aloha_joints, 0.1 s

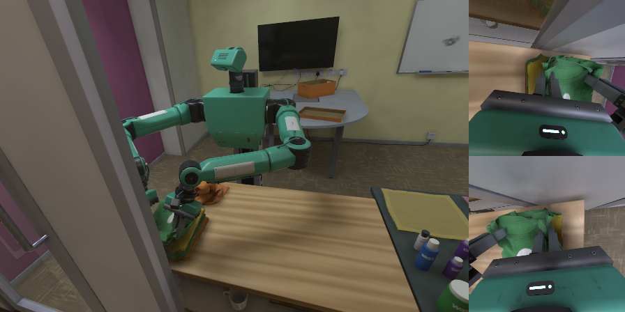R joints 90 36 -92 84 -95 64 -134, 744 -155 900, 33 25 -91, 9 -97 -23, 8. L joints 87 13 -86 72 -105 69 -122, 748 -36 904, 34 -24 -91, -9 -97 23, 8. Torso joints 543. Base. Camera 1184 332 1458, -83 -28 -48, -28 96 -7
[1.517, 0.232, -1.500, 1.265, -1.826, 1.212, -2.129, 0.07, 1.573, 0.623, -1.600, 1.457, -1.657, 1.119, -2.334, 0.07, 0.543, 0.000, 0.000, 0.000]

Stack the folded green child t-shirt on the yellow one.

[1.502, 0.216, -1.495, 1.218, -1.795, 1.219, -2.165, 0.07, 1.569, 0.604, -1.616, 1.415, -1.620, 1.125, -2.361, 0.06, 0.542, 0.000, 0.000, 0.000]
